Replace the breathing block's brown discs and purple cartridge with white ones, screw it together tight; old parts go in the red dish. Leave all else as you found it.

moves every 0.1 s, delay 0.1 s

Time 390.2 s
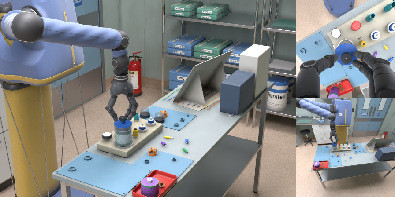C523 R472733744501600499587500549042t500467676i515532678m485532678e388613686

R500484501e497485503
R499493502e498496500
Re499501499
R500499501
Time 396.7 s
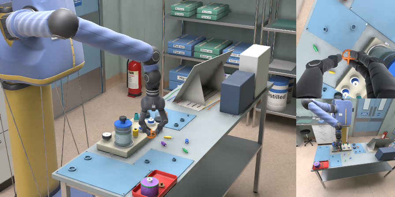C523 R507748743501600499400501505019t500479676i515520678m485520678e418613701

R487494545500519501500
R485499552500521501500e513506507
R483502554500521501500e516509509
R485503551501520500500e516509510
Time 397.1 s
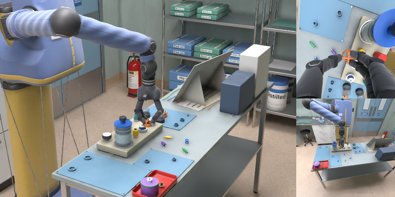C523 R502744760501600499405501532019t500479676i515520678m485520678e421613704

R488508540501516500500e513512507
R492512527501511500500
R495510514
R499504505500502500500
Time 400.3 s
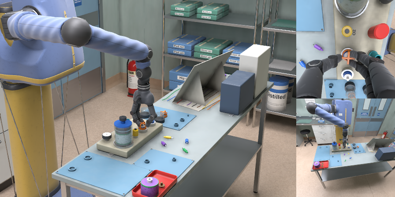C523 R496758777501600499416501554018t500479676i515520678m485520678e430624708

Rt500497500i500503500m500503500
Rt500496500i500505500m500504500
Rt500493500i500508501m500506500
Rt500495500i500509501
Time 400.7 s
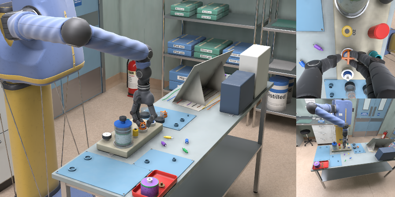C523 R496758777501600499416501554024t500476677i515521677m485523678e430625708

Ri500509501
Ri500503500
Ri500499500
R500493501
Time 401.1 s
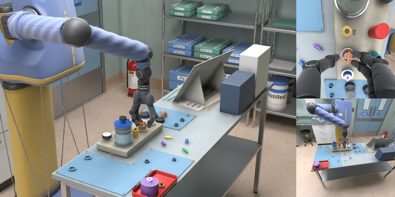C523 R496758778501600499416501554035t500471677i515530678m485527678e430625708

R500483501
R500480501
R499486502
hold
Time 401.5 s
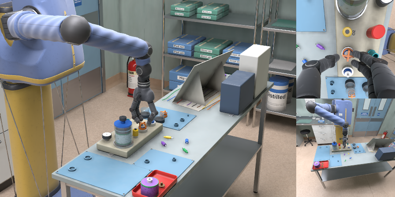C523 R496753777501600499416501554034t500471677i515528678m485528678e429622707

R500498501
hold
hold
hold
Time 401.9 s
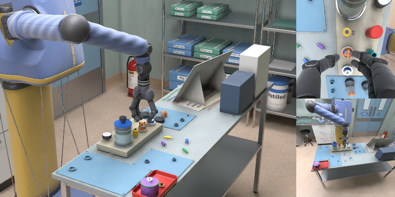C523 R496752777501600499416501554034t500471677i515528678m485528678e428621707

R500491507500497500500t500492500i500508500m500508500e502493503
R500485515500492500500t500489500i500511500m500511500
R500486531500485500500
R500495546500478501500m500506500
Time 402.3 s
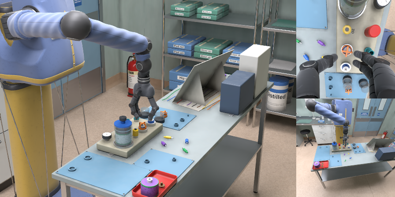C523 R496748781501600499412501548050t500463677i515535678m485535678e429618709

R501499555500473501500
R501501558500470500500e534496536
R500502559500470500500
R500502559500470500500
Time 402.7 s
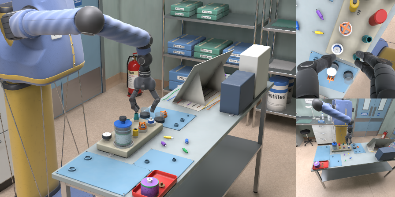C523 R497748803500600499401500510056t500460677i515539678m485539678e442616721

R500504559500470500500
R501506559501470500500e531502542
R501510557501471500500e529503543
R501512553501473500500
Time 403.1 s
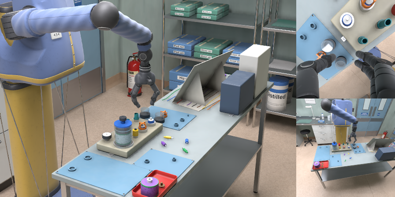C523 R497751827500600499405500467056t500460677i515539678m485539678e455615739

R499516541500479499500
R500517527500486499500
R499513513501493500500
R499506504501497500500
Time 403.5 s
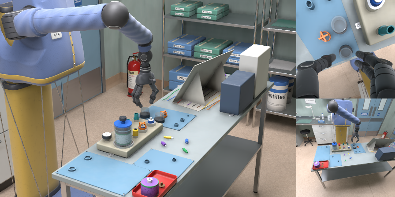C523 R497758842500600499418499443056t500460677i515539678m485539678e465618754

hold
hold
hold
hold
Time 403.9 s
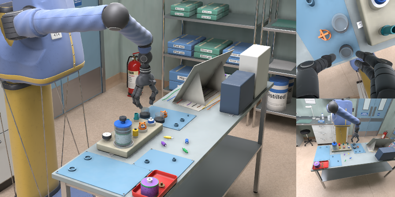C523 R497759842500600499419500442056t500460677i515539678m485539678e465620755

R500507501
R500514499
R499518500
R500515501
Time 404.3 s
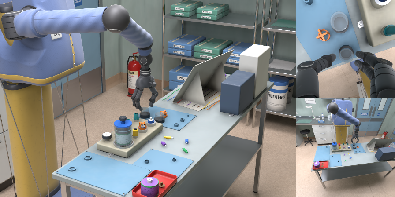C523 R497763842500600499419500442056t500460677i515539678m485539678e465622755

R500509501
hold
hold
hold
hold
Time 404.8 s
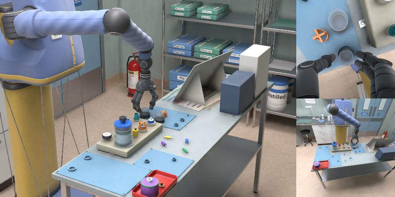C523 R497766842500600499419500442056t500460677i515539678m485539678e466625755

Rt500505500i500495500m500495500
hold
Rt500505500i500495500m500495500
Rt500506500i500495500m500494500
Rt500506500i500495500m500494500
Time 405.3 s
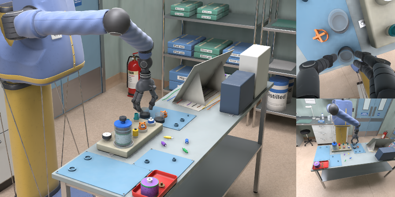C523 R497766842500600499419500442047t500465677i515534678m485534678e466625755

Rt500506500i500495500m500495500
Rt500500499i500494500m500500499
Rt500509497i500494498m500493498
Rt500517494i500489496m500487496
Rt500524492i500485495m500482495
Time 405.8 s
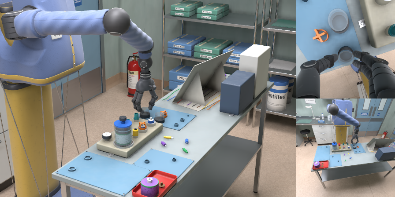C523 R497766842500600499419500442041t500467677i515530679m485532678e466625755

Ri500484495
R499499502
hold
hold
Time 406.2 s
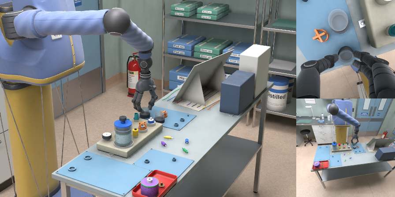C523 R497766842500600499419500442039t500469676i515530678m485531678e466625755

hold
R500488498500498500500
R499476492500494500500
R499468478500484500500e485467483
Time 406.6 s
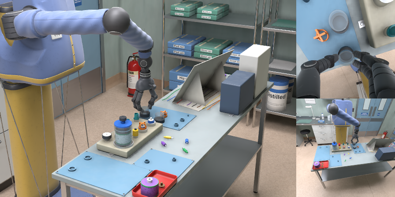C523 R497763841500600500420500440039t500469676i515530678m485531678e466624754

R498466465500474500500
R498466454500468500500
R497468449500466500500
R498472447500465500500
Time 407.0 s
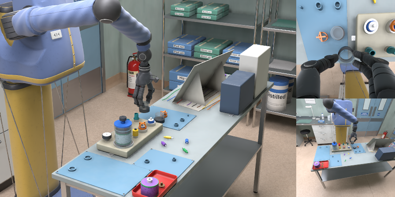C523 R496750825501600499447500415039t500469676i515530678m485531678e457609745

R497477445500465501500
R497484444499466501500e467475470
R497490443499466500500e468480472
R497493443500467500500e469484474
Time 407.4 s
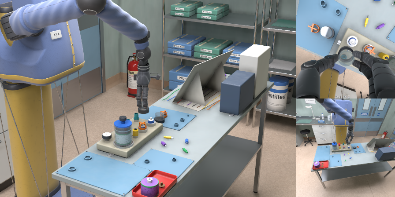C523 R495742802501600499494499400039t500469676i515530678m485531678e443597731

R497496446500469500500
R498502457499476500500
R499508472499484500500
R499508487499491500500
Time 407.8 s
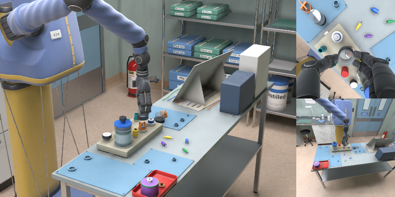C523 R495742781501600500533499406039t500469676i515530678m485531678e431591721

R500504497
hold
R499499502
hold
